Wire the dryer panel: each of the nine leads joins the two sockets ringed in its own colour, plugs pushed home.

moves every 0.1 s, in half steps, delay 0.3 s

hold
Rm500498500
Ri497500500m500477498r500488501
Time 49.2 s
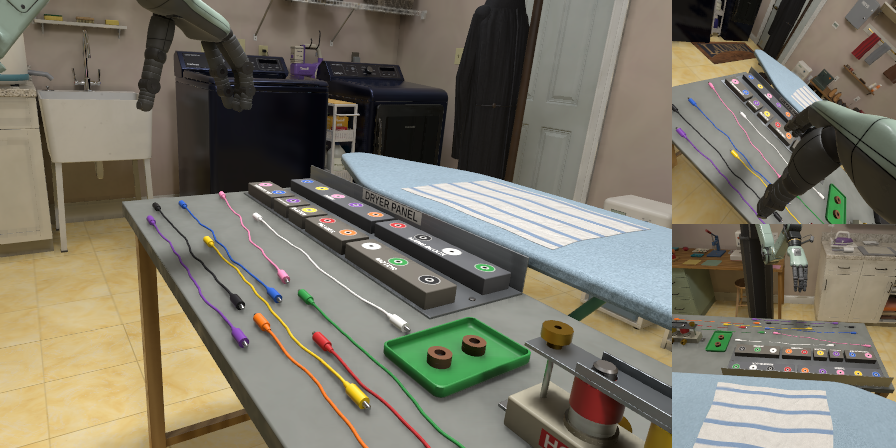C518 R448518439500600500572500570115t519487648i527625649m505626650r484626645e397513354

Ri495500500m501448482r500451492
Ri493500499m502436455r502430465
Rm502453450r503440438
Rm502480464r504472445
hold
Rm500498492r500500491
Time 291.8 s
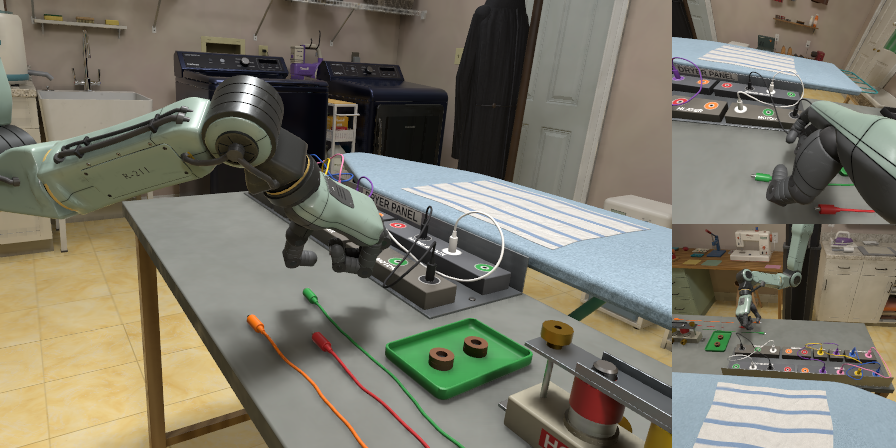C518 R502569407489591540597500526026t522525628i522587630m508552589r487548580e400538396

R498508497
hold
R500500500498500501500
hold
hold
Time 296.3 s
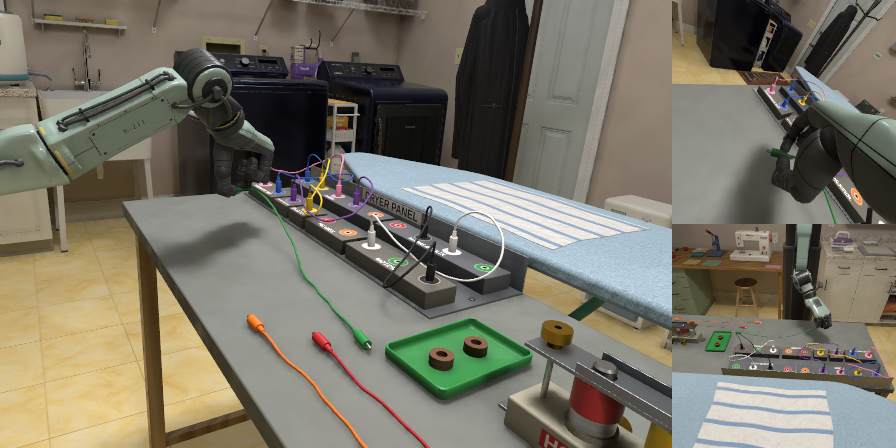C518 R457565484497599511540491591000t523540628i526565631m508554576r487552567e383540404

R599496426504474472500
R598496421503478468500
R597494422503482465500
R596494421503484462500
R593492421507486457500
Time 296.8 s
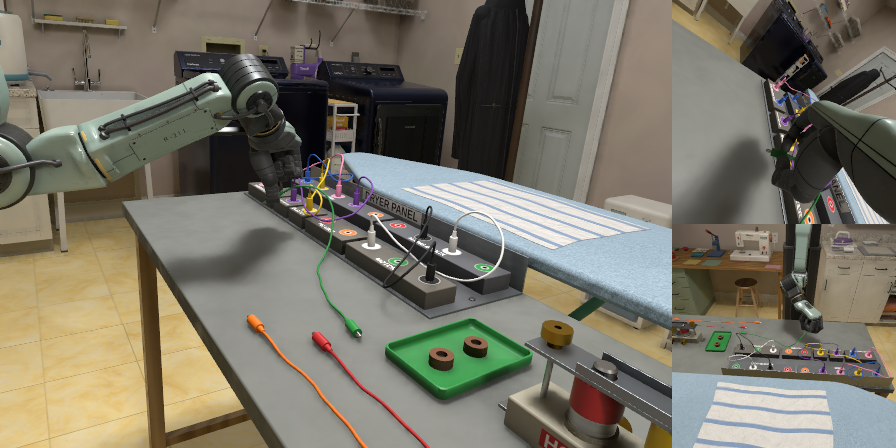C518 R480564474522596515501484599000t523540628i526565631m508554576r487552567e395539407

R590492423509488453500t502513494i501488493m500501499
R585494427512492450500t502514493i501487492
R577494433514494449500t503515492i502486491
R569498439515496451500t503517491i502484490
R562504447514496453500m500500501
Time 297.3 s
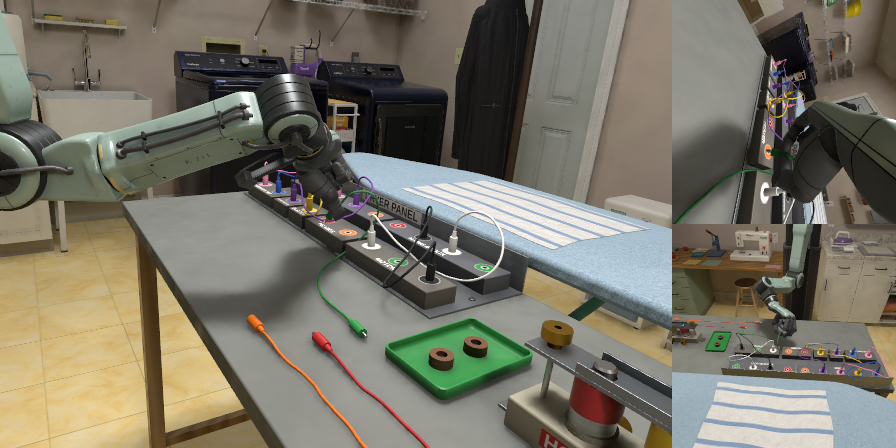C518 R507562453553580527480482596000t523540628i526565631m508554576r487552567e403538403

R553512454513498457500t503519491i503483490
R539520465510500467500
R524524479507502479500
R511522491503502488500t502517491i503484490
R503518498t502515492i503485491
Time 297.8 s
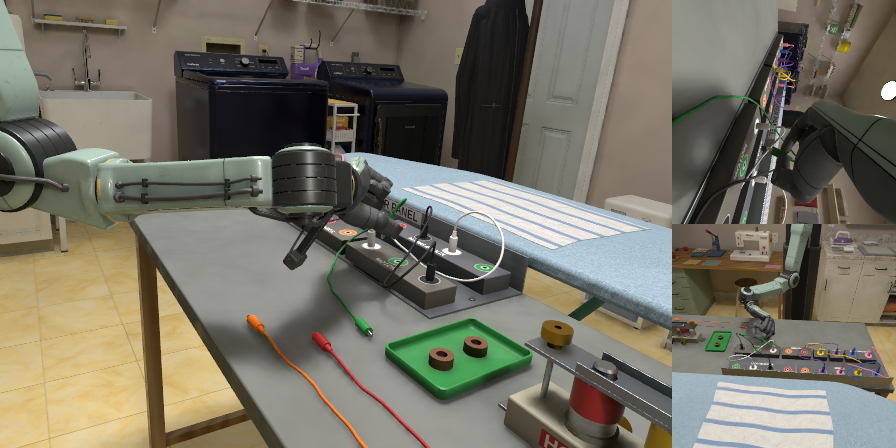C518 R527560437580545539466480592000t524541628i525565631m508555576r487552567e409536398

Rt501511495i502489494m500500499
Rt501509496i501491495
hold
hold
hold
